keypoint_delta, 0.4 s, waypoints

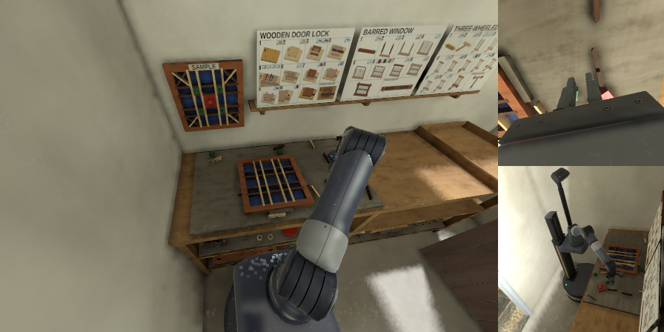R 460 682 604, -1 100 3, 97 0 25, 20. Base. Head -8 48. Camera 769, 0 74 67, 100 0 0

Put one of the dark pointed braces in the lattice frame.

R535502508502500495502500496 B500500500
